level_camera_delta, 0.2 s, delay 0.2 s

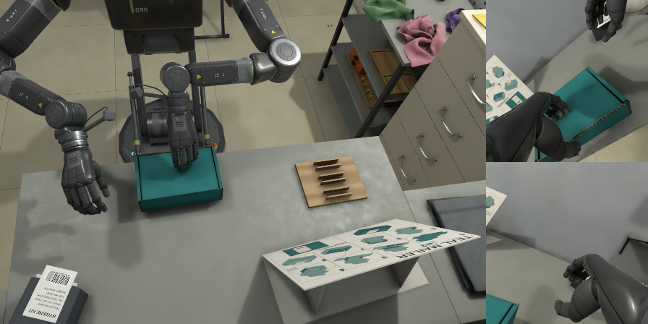R -264 864 389, 36 84 -40, 8 -46 -89, 44, tips 15 17 124, 21 76 125, 4 76 125, -12 77 121, -28 79 109. L -102 915 566, 0 100 -1, -20 1 98, 56, tips 15 -12 124, 21 -83 126, 4 -83 125, -12 -80 122, -27 -79 109. Base. Camera 1800, 8 86 51, 100 -9 0

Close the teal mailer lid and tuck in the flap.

R468509474471518510501t500500500i501501500l500500500 L504480495502502500499t500500500i500501500m500501500r500500500l500500500 B500500500
